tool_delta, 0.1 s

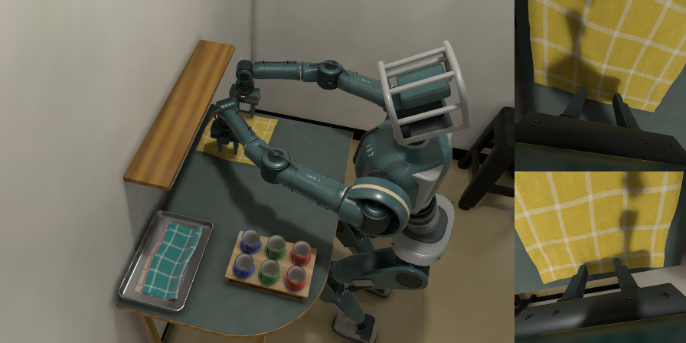R -22 1274 1312, 0 100 1, -97 0 24, 47. L -81 1273 1118, 0 100 0, 97 0 -24, 47. Base. Camera 2064, 2 78 62, 100 -2 0

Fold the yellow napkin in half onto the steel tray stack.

R500500502500500500500 L500499503500500500500 B500500500
